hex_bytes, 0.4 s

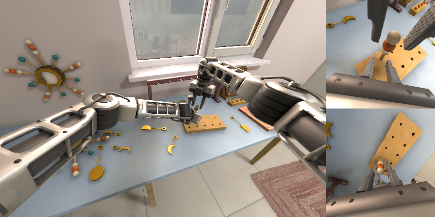R 184 355 469, -5 100 -6, 78 0 -62, 36. L 171 439 454, 43 71 55, 79 -1 -61, 30. Base. Camera 487, 0 63 78, 100 0 0

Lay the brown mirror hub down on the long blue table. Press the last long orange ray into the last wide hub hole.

81B801965800800800AD28487FE88A800800800CBF800800800
